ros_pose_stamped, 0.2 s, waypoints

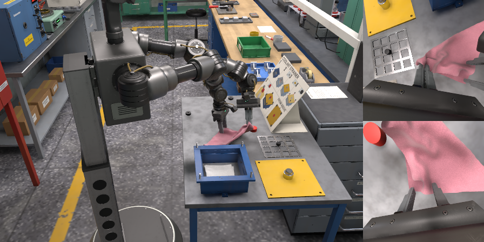R 546 39 872, 14 -9 -99, -68 -74 -3, 43. L 654 -32 930, -12 -50 -86, -72 64 -27, 3. Base. Camera -44 -1238 1814, 23 81 -54, 96 -29 -3
right_pose: {position: {x: 0.5456, y: 0.0387, z: 0.8721}, orientation: {x: 0.928, y: -0.364, z: 0.083, w: 0.015}}
right_gripper: {position: 0.0433}
left_pose: {position: {x: 0.6545, y: -0.0321, z: 0.9303}, orientation: {x: 0.364, y: -0.892, z: 0.216, w: 0.156}}
left_gripper: {position: 0.0025}
base: {forward: 0.0000, left: 0.0000, turn_left: 0.000}

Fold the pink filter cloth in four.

right_pose: {position: {x: 0.5458, y: 0.0386, z: 0.8680}, orientation: {x: 0.928, y: -0.363, z: 0.084, w: 0.014}}
left_pose: {position: {x: 0.6540, y: -0.0330, z: 0.9302}, orientation: {x: 0.364, y: -0.892, z: 0.216, w: 0.157}}
left_gripper: {position: 0.0000}
base: {forward: -0.0002, left: 0.0000, turn_left: 0.001}
